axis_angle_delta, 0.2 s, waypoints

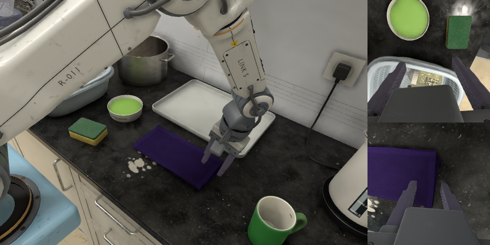R 702 -312 46, 0 21 -98, -2 -98 -21, 41. L 668 113 182, 0 0 -100, -94 -34 0, 80. Camera 274 -501 561, 64 44 -64, 61 -79 7

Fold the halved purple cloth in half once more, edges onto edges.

right position: 0.1 0.0 -2.1; rotation: -0.63 -0.33 0.70 0.3
left position: 0.0 0.0 0.0
